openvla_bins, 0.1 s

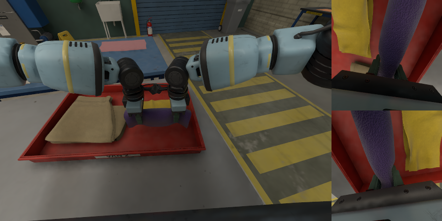R 42 25 508, 1 67 74, -7 -74 67, 27. L -108 29 504, 0 67 75, 5 75 -66, 33. Base. Head -3 48. Camera 475, 0 -67 -74

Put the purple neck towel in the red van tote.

129 133 130 128 128 128 58 128 133 129 128 128 128 73 128 128 128 128 128
